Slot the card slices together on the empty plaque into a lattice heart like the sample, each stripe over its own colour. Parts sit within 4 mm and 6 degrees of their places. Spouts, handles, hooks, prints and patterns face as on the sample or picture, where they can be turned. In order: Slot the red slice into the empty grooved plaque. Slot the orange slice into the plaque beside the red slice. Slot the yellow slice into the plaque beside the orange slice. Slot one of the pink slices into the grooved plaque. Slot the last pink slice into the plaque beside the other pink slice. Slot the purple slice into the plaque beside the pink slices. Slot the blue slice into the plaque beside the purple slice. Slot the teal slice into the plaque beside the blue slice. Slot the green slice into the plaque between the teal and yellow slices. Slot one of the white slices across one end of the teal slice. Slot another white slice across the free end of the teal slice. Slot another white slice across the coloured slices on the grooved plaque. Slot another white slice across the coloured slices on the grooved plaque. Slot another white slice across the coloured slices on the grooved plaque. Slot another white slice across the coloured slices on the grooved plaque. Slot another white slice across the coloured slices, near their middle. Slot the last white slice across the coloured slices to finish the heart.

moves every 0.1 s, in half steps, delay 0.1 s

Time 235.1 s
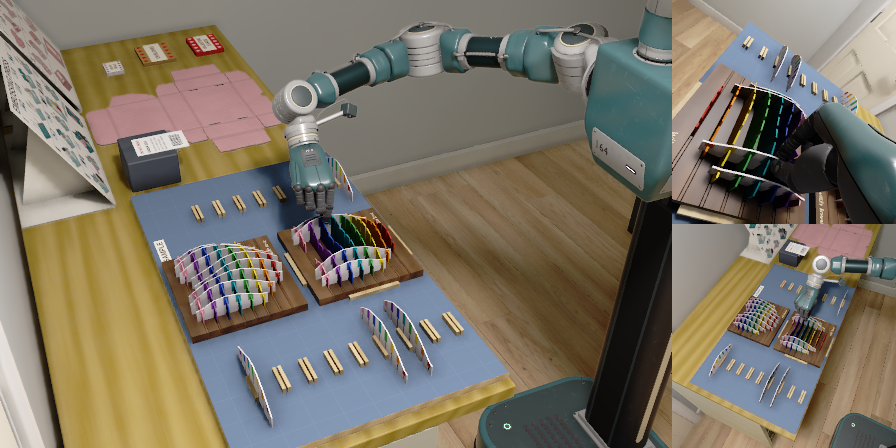C535 R495713555507599488529487405000t516542624i517553625m507545563r490543555l478541551e546661631

hold
R504506499
R503508497
hold
hold
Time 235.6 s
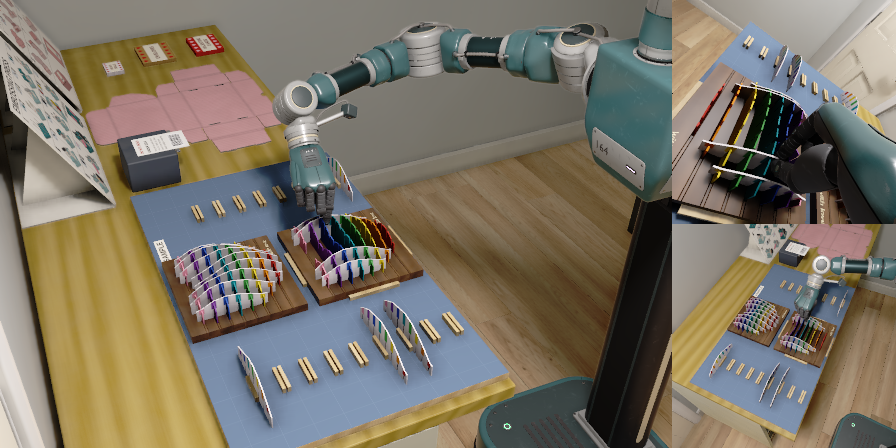C535 R495713555507599488529487405000t516542624i517553625m507545563r490543555l478541551e546662631

R502500499
hold
hold
hold
hold
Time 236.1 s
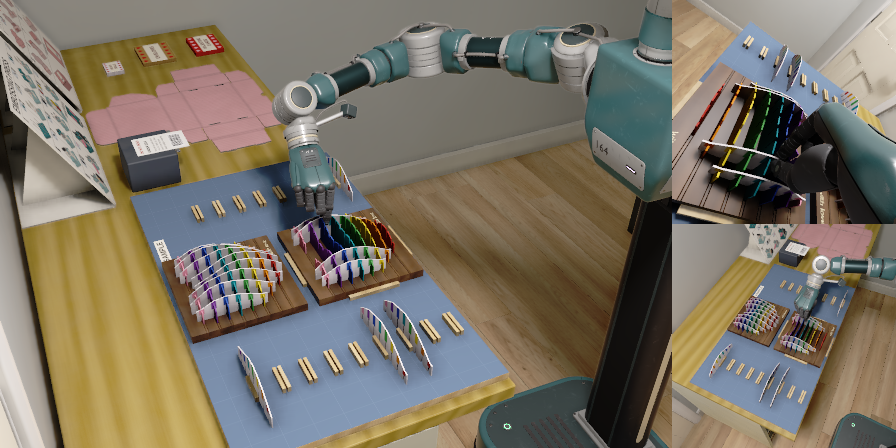C535 R495713555507599488529487405000t516542624i517553625m507545563r490543555l478541551e546662631

hold
R503498497t501508497i501492497
Rt500501500i500499500
Rt500499500i500501500
R503498500t500499500i500502500
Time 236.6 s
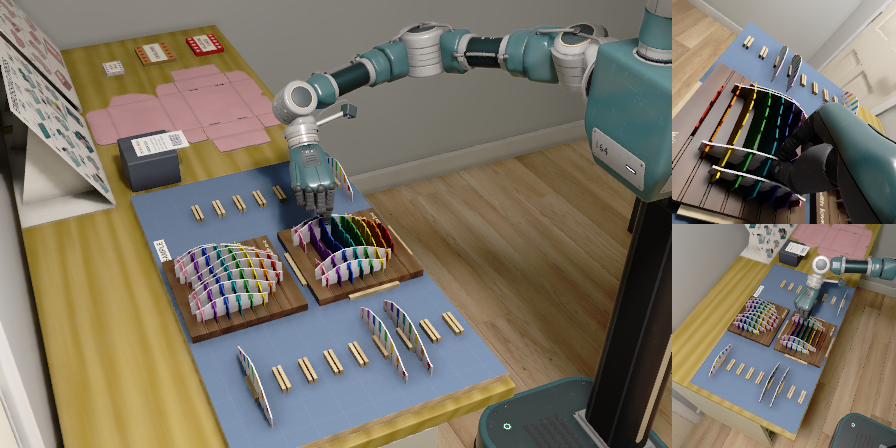C535 R495713555507599489529487405000t516540624i516554626m507545563r490543555l478541551e546662631

R503498500t501498500i500502500
Rt501498500i500503500
R503496497
Rt500498500m500500502r500499502l500499501
Rt499498500i499502500m500497504r500496503l501498505
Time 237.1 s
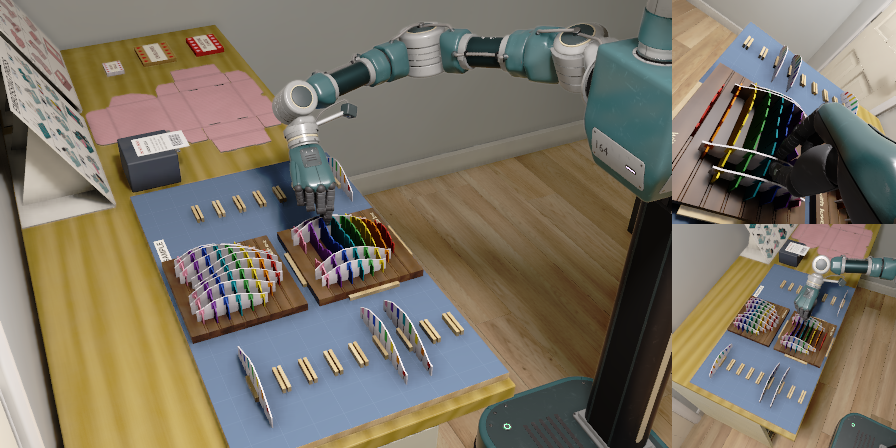C535 R495713555507599489529487405000t516538624i517557625m507545563r490543556l478541551e546662631

R503498497t499498500m500500505r500499505l500499504
Rm500498506r500499504l500499503
R503496497m499500507r500500506l500499504
R502484499r500499505l501499504
R502468499500504500500t500497500i500502500m500501503r500500504l501500504
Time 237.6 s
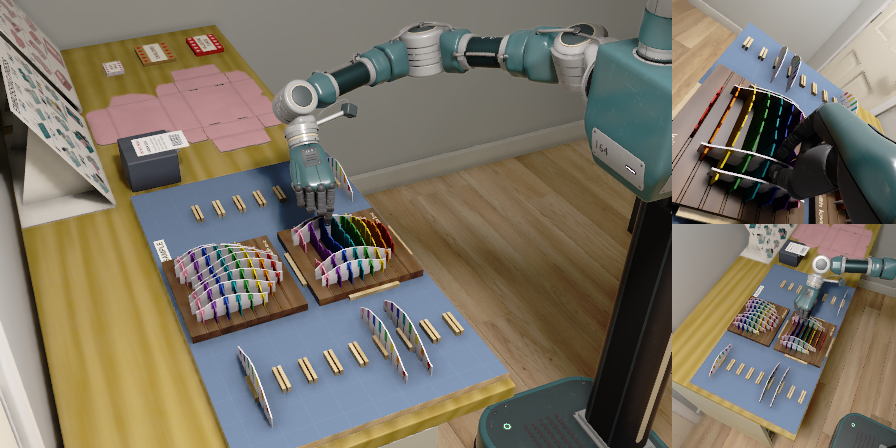C535 R495712555507599489529487405000t515536624i516559625m506543572r490540563l478539557e546661631

R505444496501516502500m500501502
R510432490501528502500
R519444472500536500500
R528470455500540500500
R534490440501540502500
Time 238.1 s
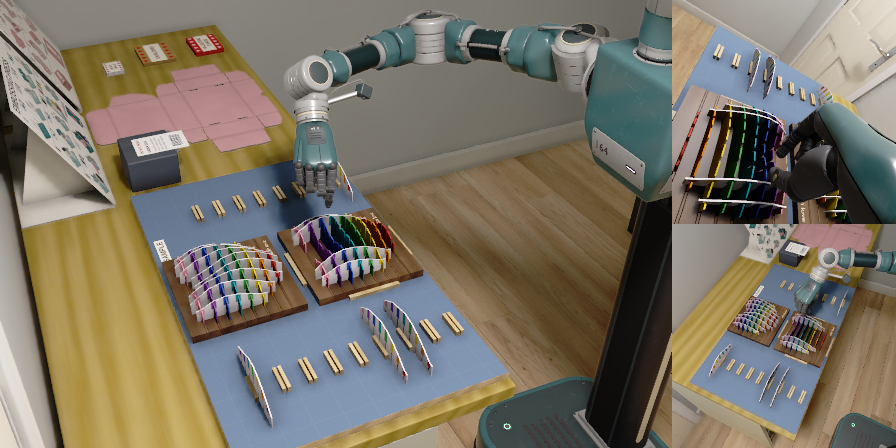C535 R497700551504599488508488401004t515533624i516560625m506544574r490541566l479539560e549657636

R539498433501542502500
R540500429500542500500e497488500
R542498428498540501500
R542498428498540501500
R544500426500542500500
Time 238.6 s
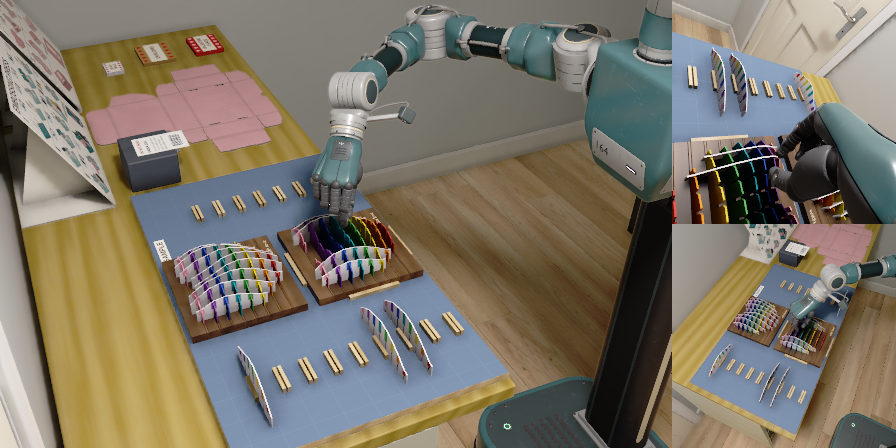C535 R506699534499599488473488404004t515533624i516560625m506544574r490541566l479539560e549654637

R542498428500542500500
R541498426498542501500
R539500427498542501500
R539500427500542500500
R539498427501542502500
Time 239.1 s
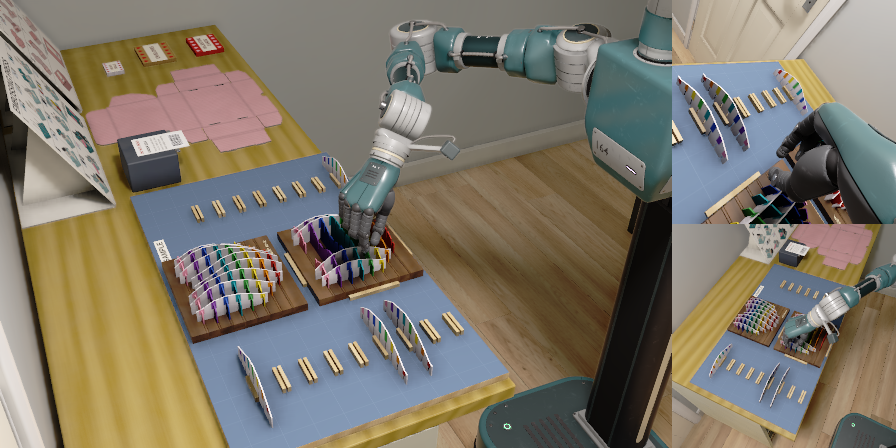C535 R517699515494599489440488421004t515533624i516560625m506544574r490541566l479539560e541658625

R540500429501542502500
R542510428498542501500e468526390
R540522429498542501500e476528384
R539534430501540502500
R537542437501540502500
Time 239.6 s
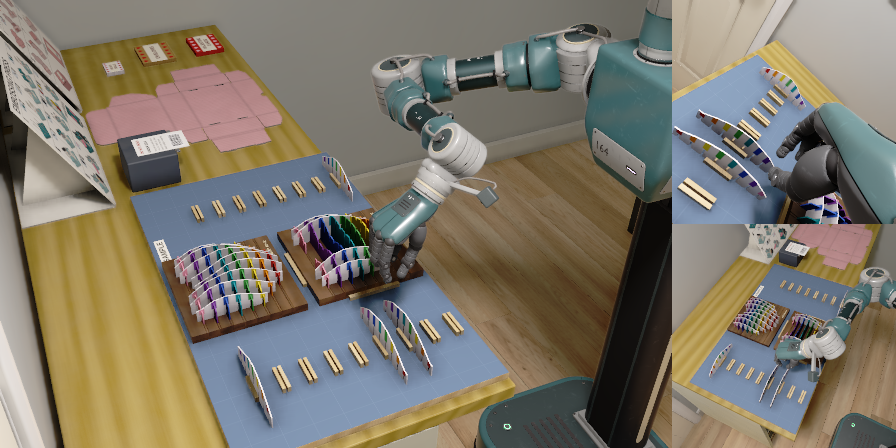C535 R526702497490599492415488448004t515533624i516560625m506544574r490541566l479539560e531665598

R529534453501536502500
R520524471500532500500
R510510487500518500500
hold
hold
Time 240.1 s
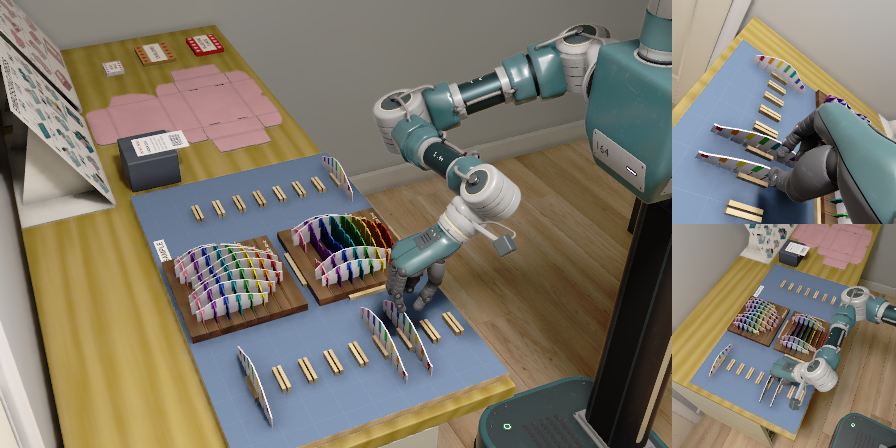C535 R531709488489599495405488471004t515533624i516560625m506544574r490541566l479539560e532673576

R502500499500500500500
R503502497
R503512497
R503522500501500502500
R501528502
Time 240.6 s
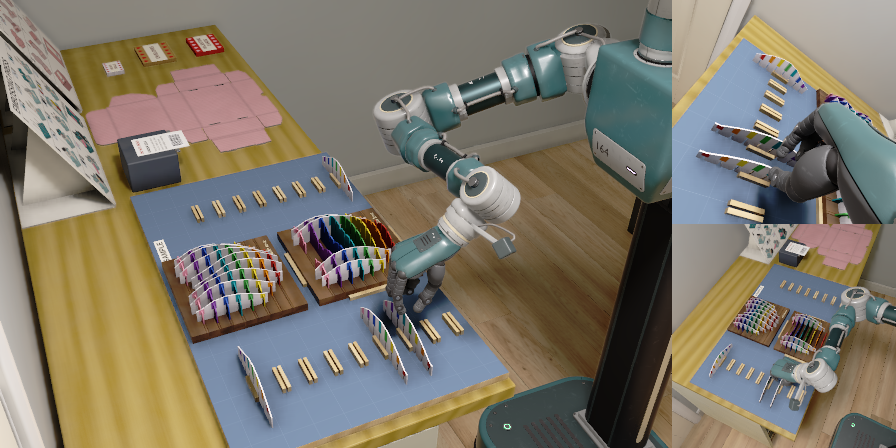C535 R531710488489599495405488471004t515533624i516560625m506544574r490541566l479539560e532674576

R500526500t500502500i500497500e504508505
R502520499t499504500i500495500e501502504
R502514499
Rt500504500i501495500
Rt500503500i500495500
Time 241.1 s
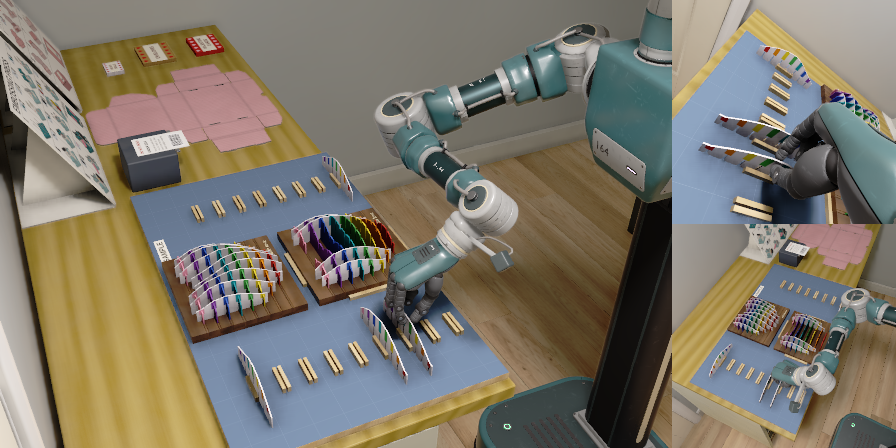C535 R531716488488599496405487471000t515536624i516556626m506544574r490541566l479539560e533676577

Rt500503501i500495500
Rt500503500
Rt500501500
Rt501505498i501494498m500500499l500500499
R504498499t501509497i501491497m500500497r500500497l500500497
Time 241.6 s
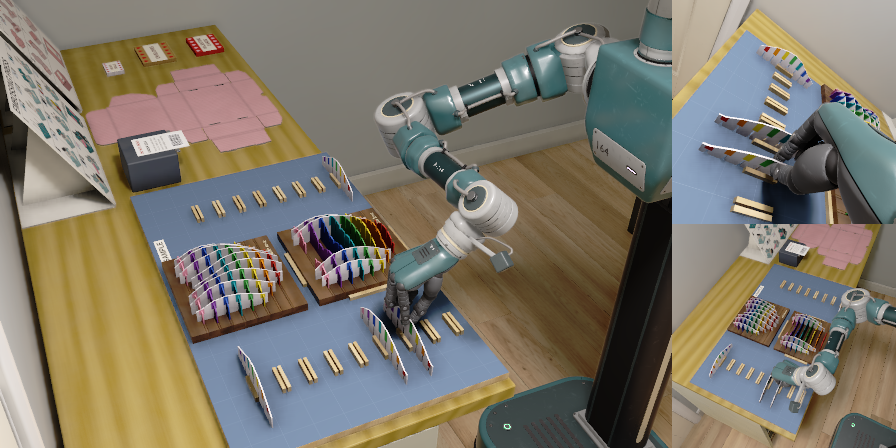C535 R531716488488599496405487471000t515538625i517552626m506544574r490541566l479539560e533676577

R503482500500498500500t501510496l501500497
R501462502500492500500t501513496i501492497m500500497r500500497
R496434514500480500500t501511497m500500497r500500497l501501498
R491416528500468500500m500500497l500500498
R484420541500462500500e487444585
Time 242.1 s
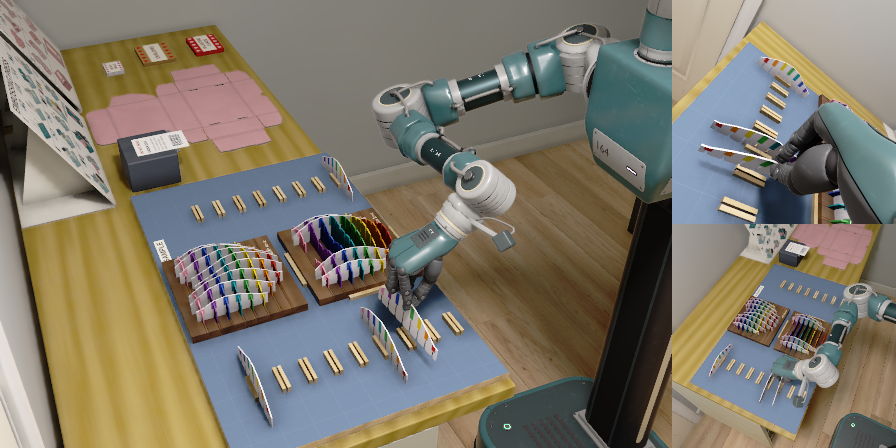C535 R530706490489599495408487462000t515538625i517549625m506544570r490541561l479540556e532672580

R480442549500460500500m500500497r500500497l500500498
R477470554500460500500
R478490556500460500500
R478500556500462500500t502512496m500500497r499501498l500501498
R478500556500462500500
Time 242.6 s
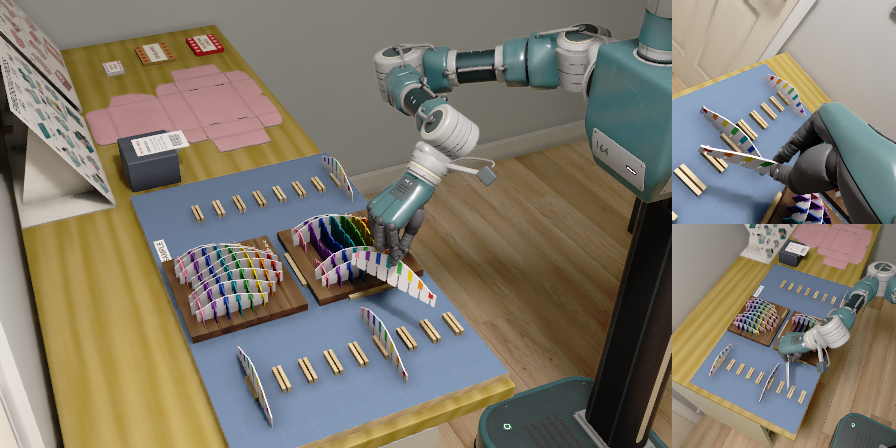C535 R525696504491599491428487432000t515538625i517549625m506544566r491540558l479540553e532662604

R477500554500460500500
R477500554500460500500i501493498m500501498r500501499l500501499
R478500556500460500500
R478500556500460500500
R477500554500460500500r500501499
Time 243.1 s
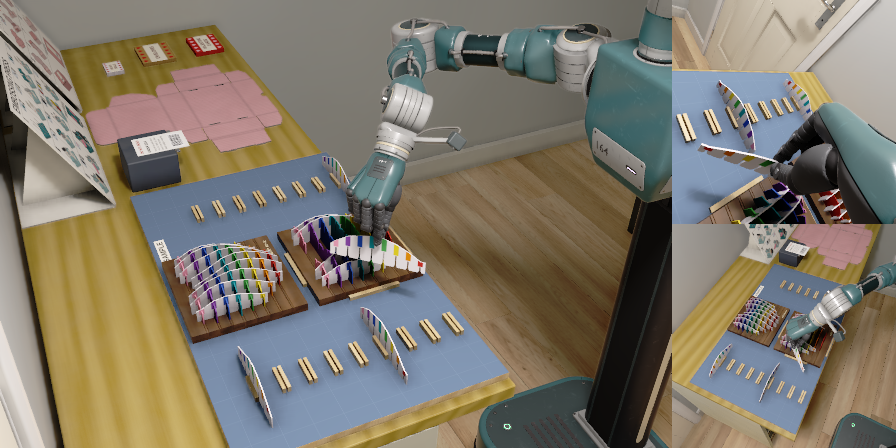C535 R518696518495599489456487411000t515539624i517551625m506545563r490542557l478541551e541657626

R477500554502460499500
R477498554500460500500
R480498555500460500500
R483498549500460500500
R487500541500458500500e504498505
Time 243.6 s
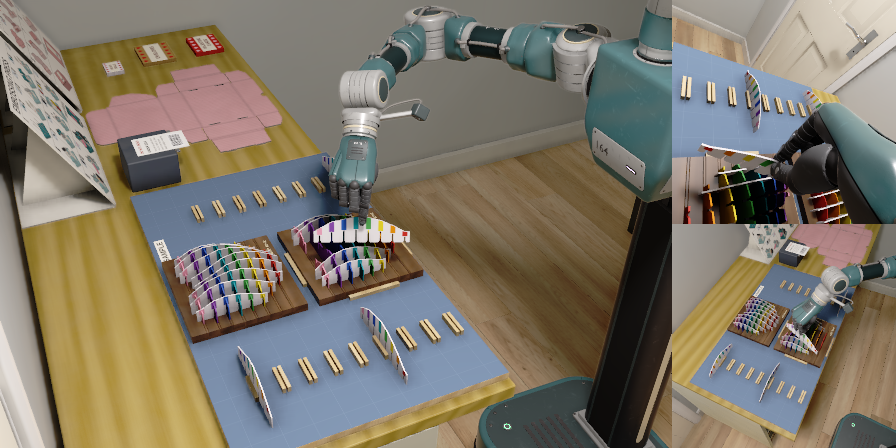C535 R512696533499599487489487401000t515539624i517551625m506545563r490543556l478542551e548655636

R490500526500458500500
R496500514501460502500
R500500503501464502500
R503500500500470500500
R504498499500482500500
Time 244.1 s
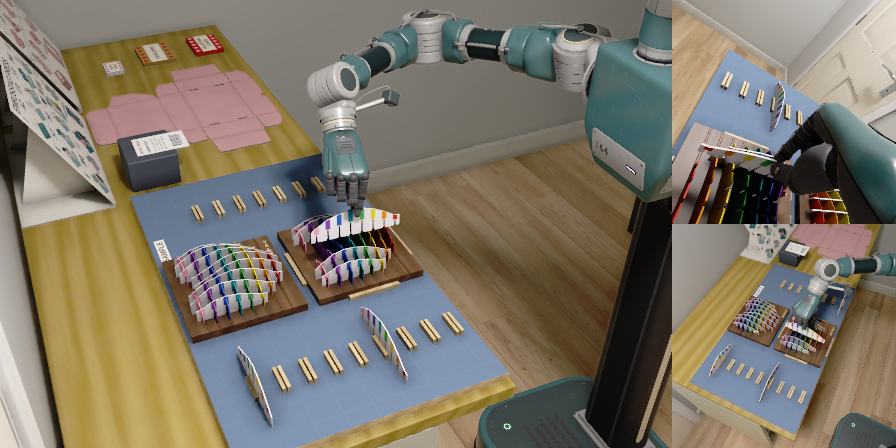C535 R510696538503599488523487404000t515539624i517551625m506545563r490543556l478542551e546656634

hold
hold
hold
R502500499503500500500
R501504494507502502500
R501506492509504505500
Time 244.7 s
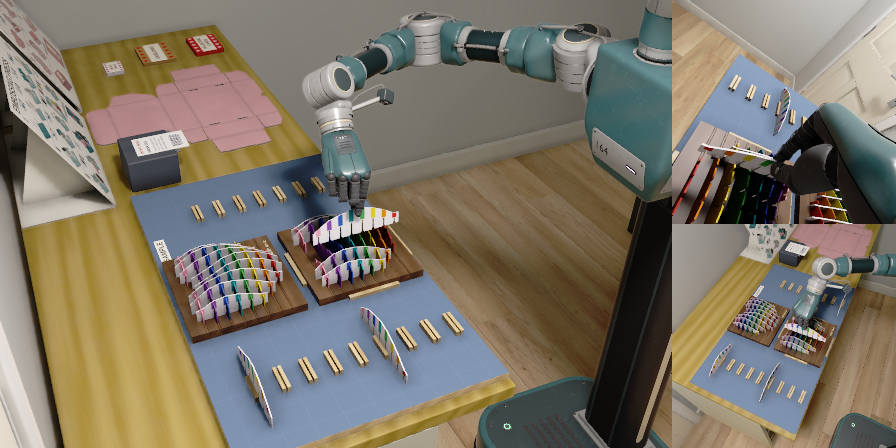C535 R510696538504599488528488405000t515539624i517551625m506545563r490543556l478542551e545656632

R502508493
R503508497
R503508500501500502500
R503508500t502512496
R503508497
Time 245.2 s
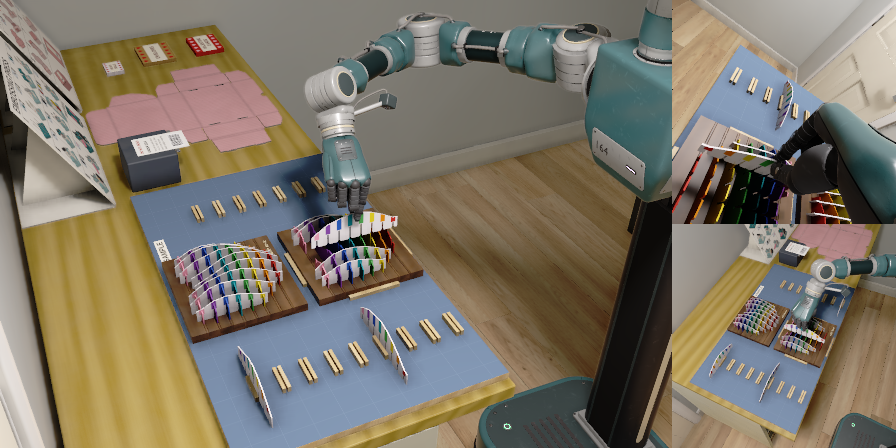C535 R509699537501600493527492404000t515539624i517551625m506545563r490543556l478542551e544656631

R503510497
hold
hold
hold
hold
R502500499
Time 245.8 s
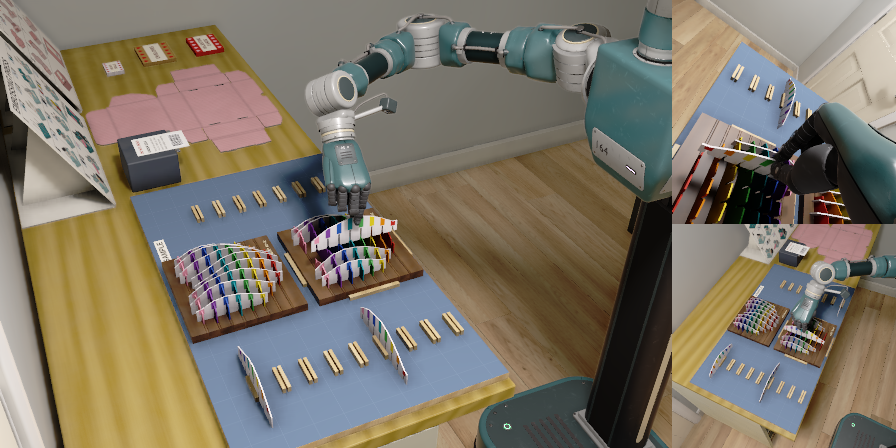C535 R510700537501600493527493404000t515539624i517551626m506545563r490543556l478542551e545657631

R503502500
R504504499
R504504499
R502506499
R502506499
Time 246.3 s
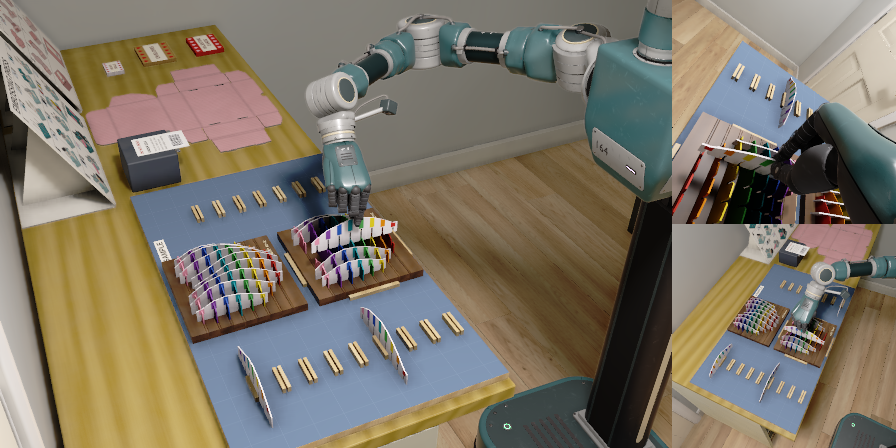C535 R510701537501600493527493404000t515539624i517551626m506545563r490543556l478542551e545657631

R503508497
R504508499
R503508500
R503508500
hold
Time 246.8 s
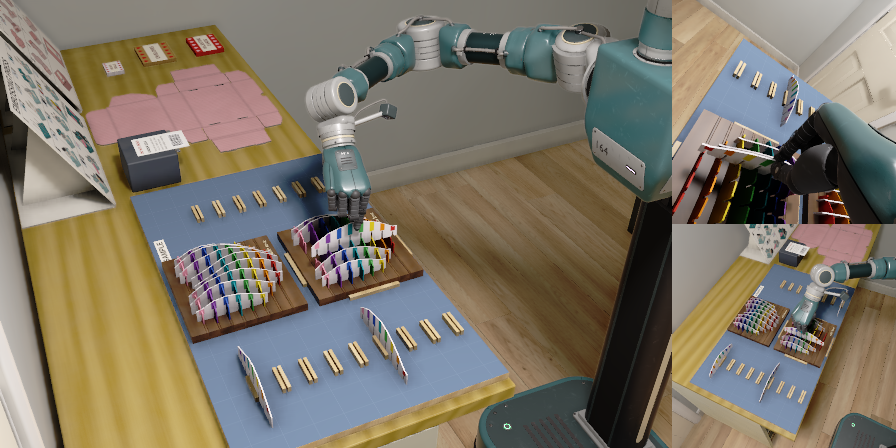C535 R510704537501600493527493404000t515539624i517551626m506545563r490543556l478542551e545658631

hold
hold
R502500499502500499500
R500500497500500497500
R500502497500500497500
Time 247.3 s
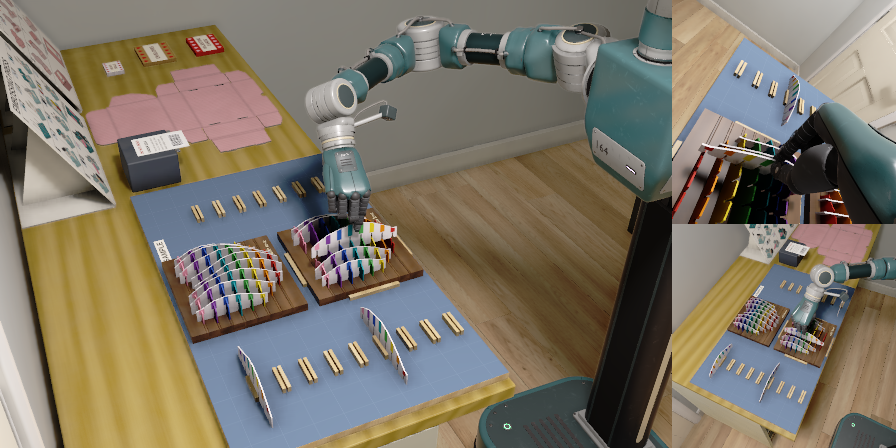C535 R510704537502600493527493404000t515539624i517551626m506545563r490543556l478542551e545658631

hold
R503504500
hold
R503506500
R502506499
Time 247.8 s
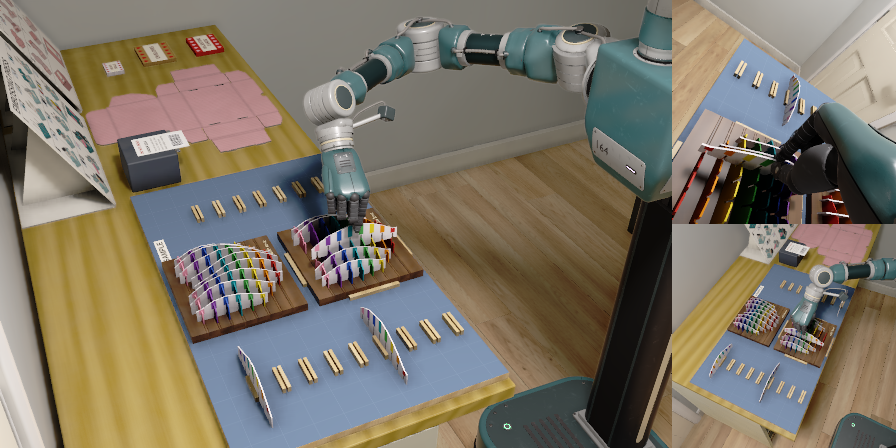C535 R509705537503600493527493404000t515539624i517551626m506545563r490543556l478542551e544658630

hold
R503502497
R504504499
hold
R502500499
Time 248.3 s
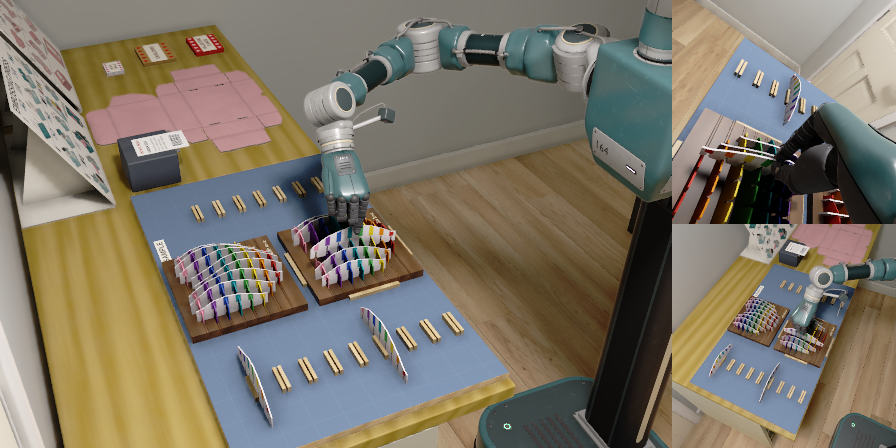C535 R510706537503600493526493404000t515540624i517551626m506545563r490543556l478542551e544659630

hold
hold
hold
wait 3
R503498500502500499500t503513496i502489496
R503496500503500495500t503514495i502488495
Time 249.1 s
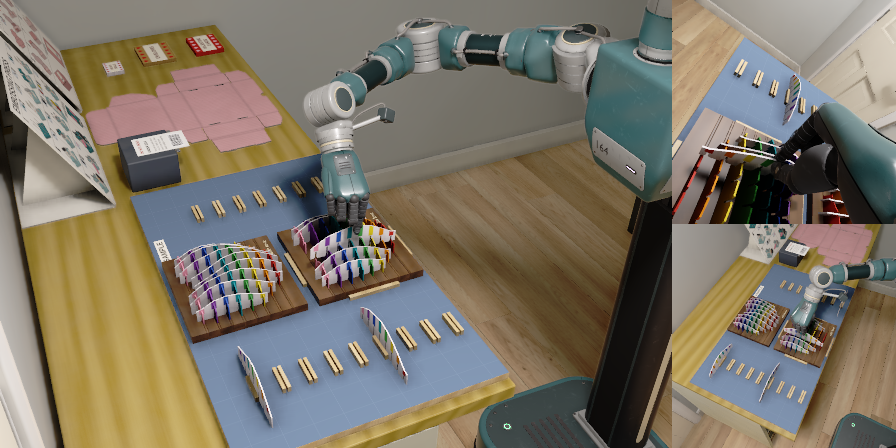C535 R509705537503600493526493404000t515540624i517551626m506545563r490543556l478542551e544659630

R503496500502500493500
R503496497502500493500
R504498499
R504498499502500499500
R504500499502500499500
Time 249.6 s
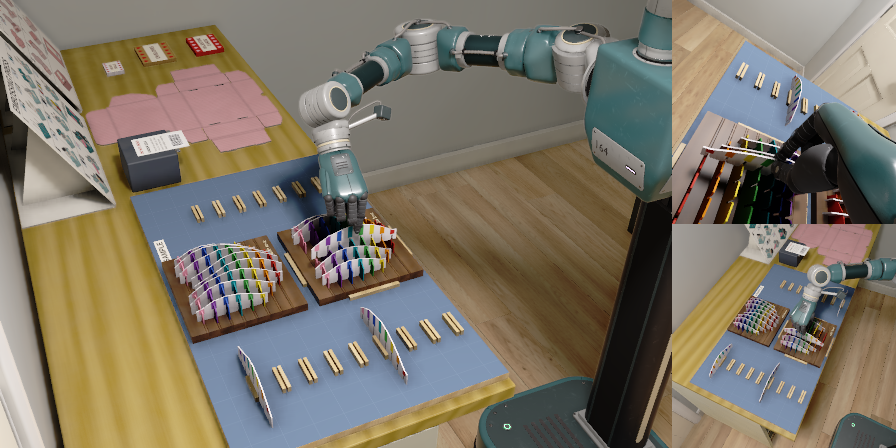C535 R510705537507600495526493404000t515540624i517552626m506545563r490543556l478542551e543659629

R503502500
R502504499
hold
R503504497
R502504499
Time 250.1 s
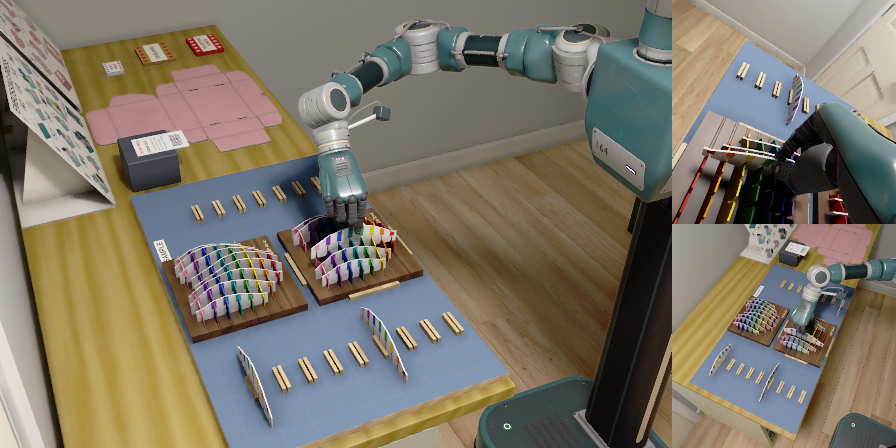C535 R510706538508600496526494404000t515541624i516552626m506545563r490543556l478542551e543659629

R502504499
R502506499
hold
R502498499
hold
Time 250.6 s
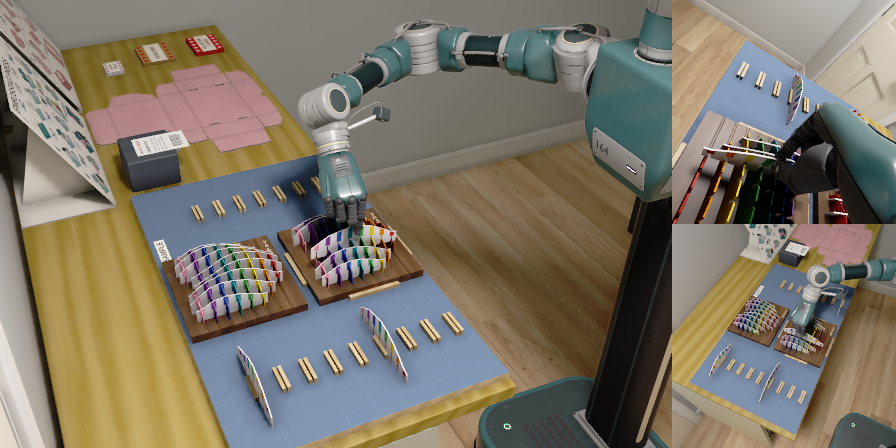C535 R510706537508600496526494404000t515541624i516552626m506545563r490543556l478542551e543659628

hold
hold
hold
hold
hold
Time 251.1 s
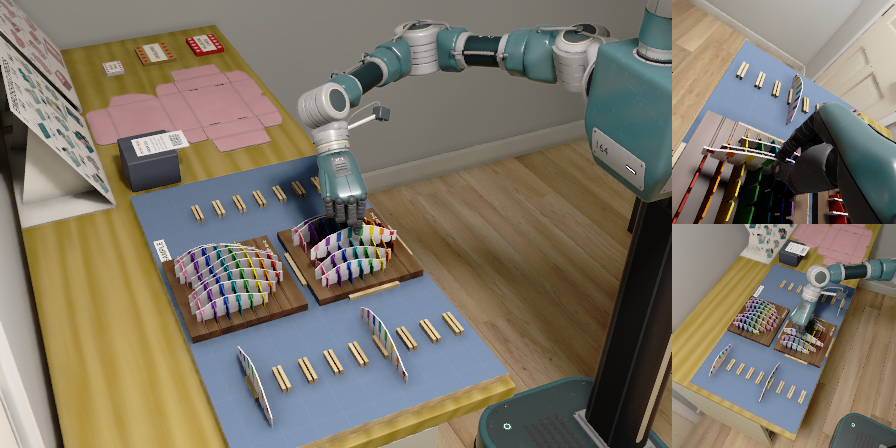C535 R509706537508600496526494404000t515541624i516552626m506545563r490543556l478542551e543659628

hold
R504498499
R504496499
R504496499498500501500
R504496499
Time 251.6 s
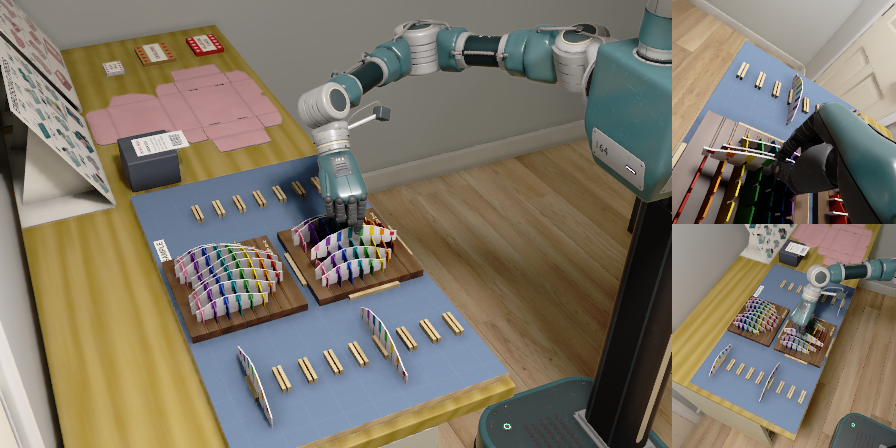C535 R510705537508600496526494404000t515541624i516552626m506545563r490543556l478542551e543659628

hold
hold
hold
R503498500
R503500500496500498500
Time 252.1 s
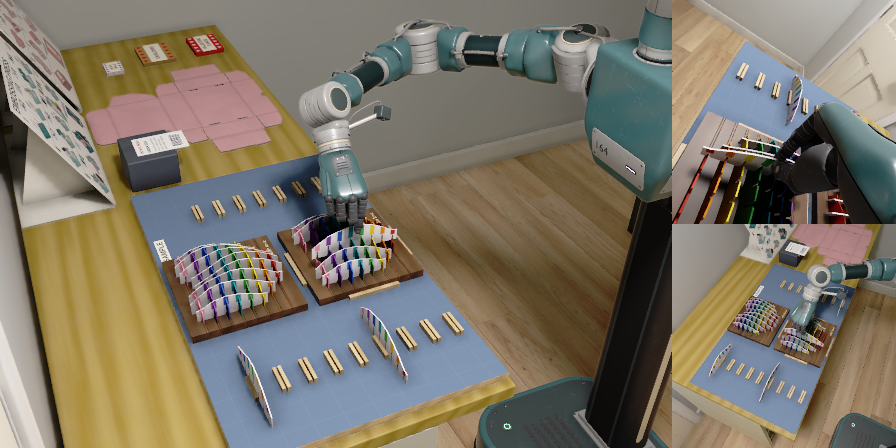C535 R510705537508600495526493404000t515541624i516552626m506545563r490543556l478542551e544659629

R501502502
hold
R502502499
R503504497
hold
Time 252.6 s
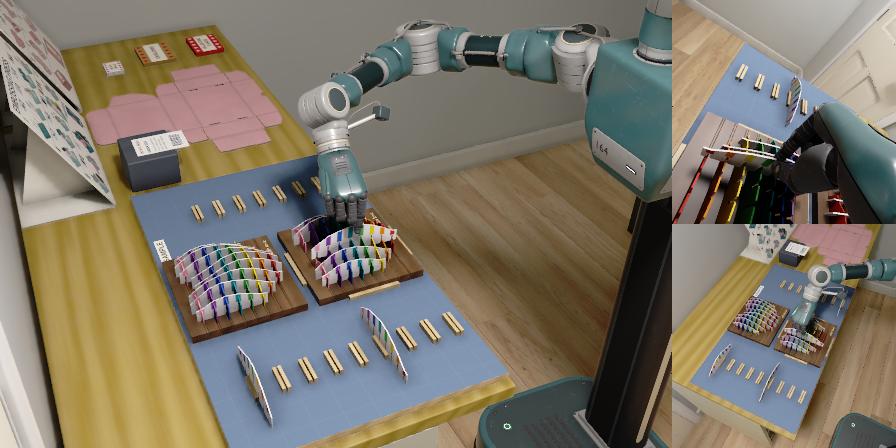C535 R510706538508599493526491404000t515541624i516552626m506545563r490543556l478542551e544660629

R502504499
hold
R502506499
R502500499
hold
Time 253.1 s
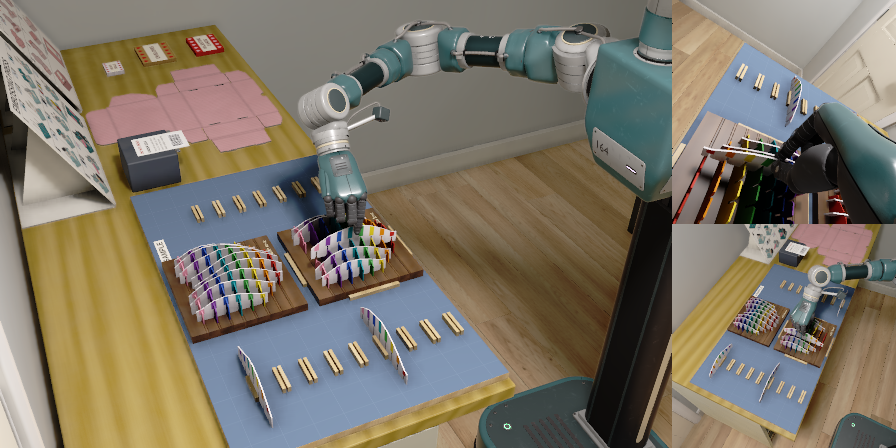C535 R509706538508599493526491404000t515541624i516552626m506545563r490543556l478542551e544660629

R502500499
hold
hold
hold
R503498500
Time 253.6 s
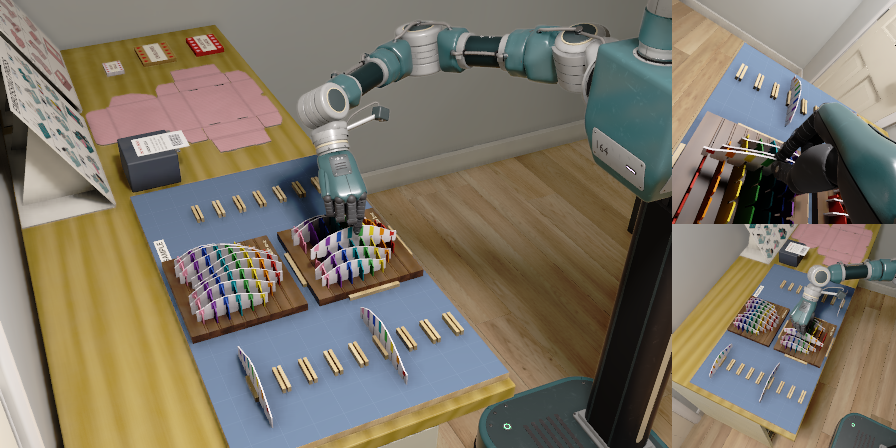C535 R509706538508599493526491404000t515541624i516552626m506545563r490543556l478542551e544660629

R504498502
R504498502
R506500501
hold
R504502499
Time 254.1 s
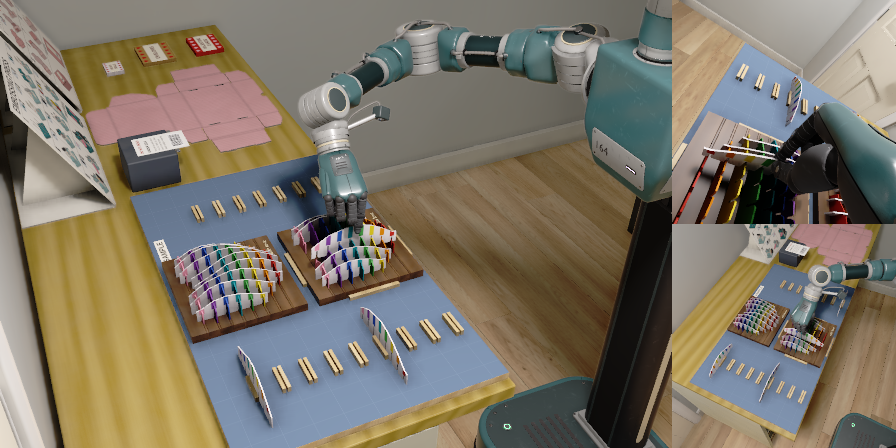C535 R510706538508599493526491404000t515541624i516552626m506545563r490543556l478542551e544660629

R503504500
hold
R502504499
hold
hold
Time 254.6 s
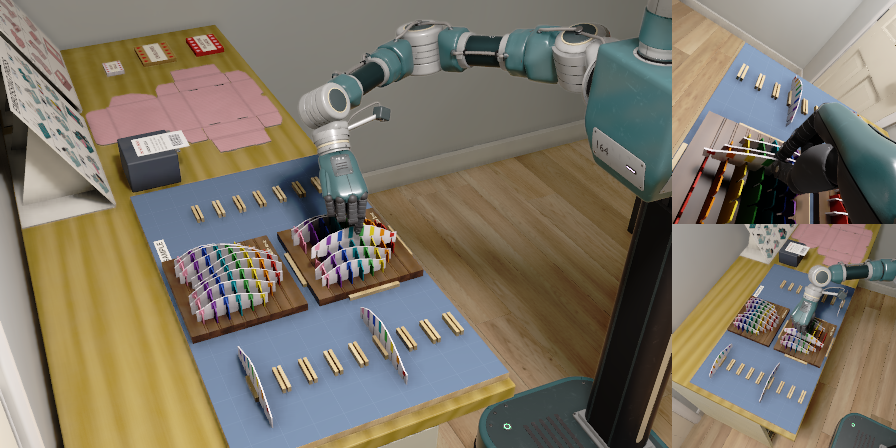C535 R510706538508599493526491404000t515541624i516552626m506545563r490543556l478542551e544660630

hold
R502500499499492498500
R502498499496484498500
R502498499497484497500
R502498499499488496500
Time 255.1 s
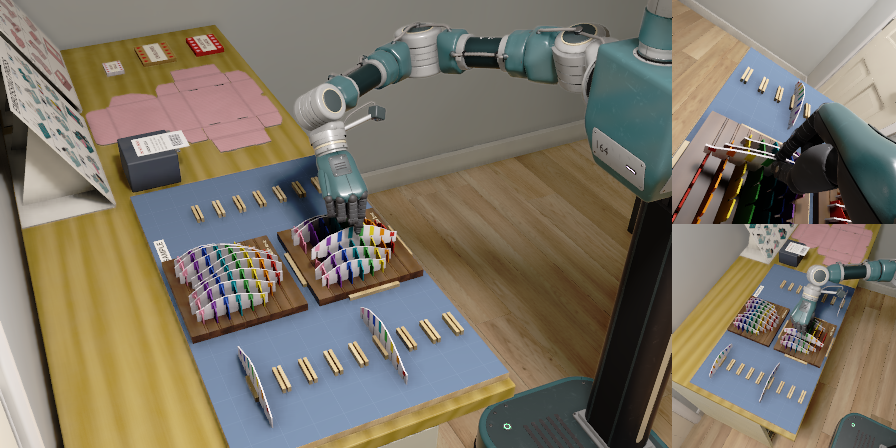C535 R510706538510599492533489406000t515541624i516552626m506545563r490543556l478542551e543660628

R500500497
R500502497
R499502498
R499504498
R502504499501502502500
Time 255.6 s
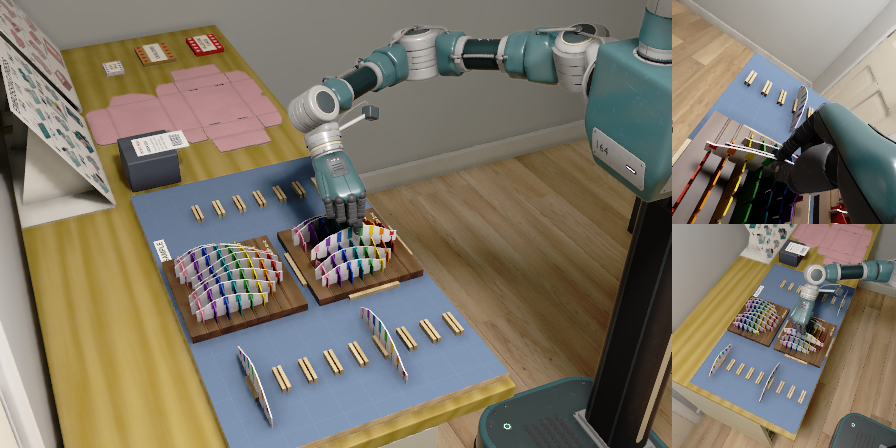C535 R509706538512599492536488407000t515541624i516552626m506545563r490543556l478542551e542661626

R502506499503504500500
hold
hold
R503504500500500500500
hold
hold
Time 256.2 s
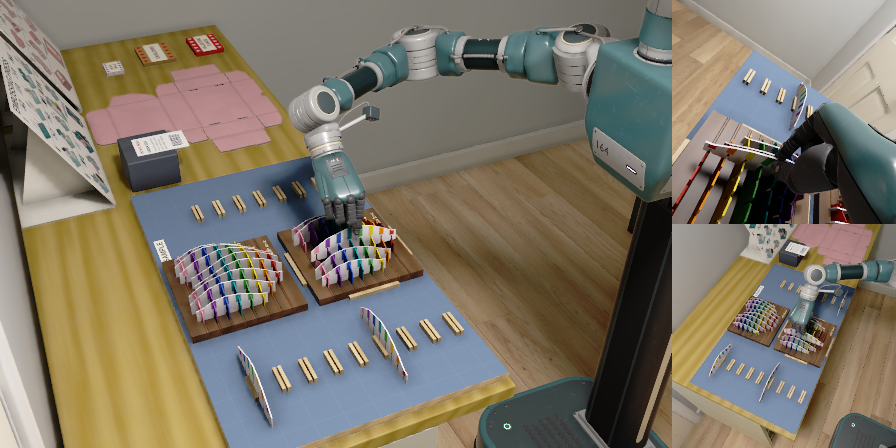C535 R509706538512599493534489407000t515541624i516552626m506545563r490543556l478542551e542661626

R503500500
R503498500501502502500
R504498499
R506498501500504500500
hold
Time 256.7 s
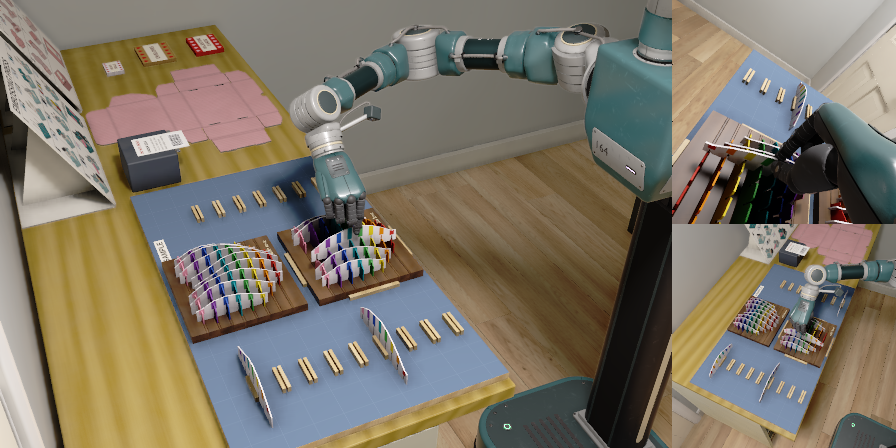C535 R509706538511599493534489406000t515541624i516552626m506545563r490543556l478542551e542661627

hold
hold
hold
hold
hold
